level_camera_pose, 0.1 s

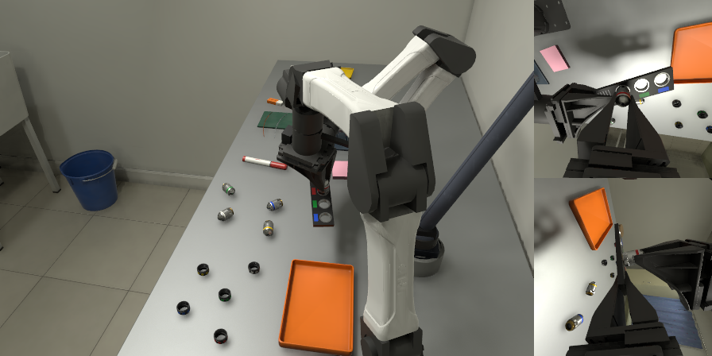R 97 553 746, -44 22 -87, -1 -97 -25, 7. L 101 529 706, 1 97 25, -52 21 -83, 23. Camera 687, -2 59 81, 100 3 0
R524638437456522413499403475007 L525632426501597525448521417023

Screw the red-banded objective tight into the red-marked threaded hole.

R524638437456522413499403475000 L525632426501597525418515445013
